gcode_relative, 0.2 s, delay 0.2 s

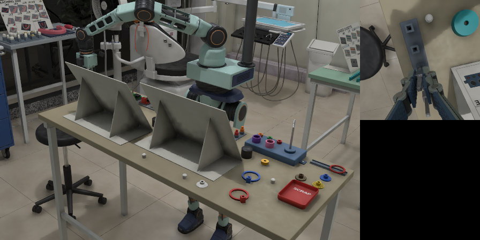R 421 -490 936, -1 0 -100, 0 100 0, 12. Base. Camera 1662 1149 1676, -70 -58 -41, -64 76 3

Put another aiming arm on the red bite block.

G91 G1 X0.0 Y0.0 Z18.1 A0.0 B0.0 C0.0 S0.0
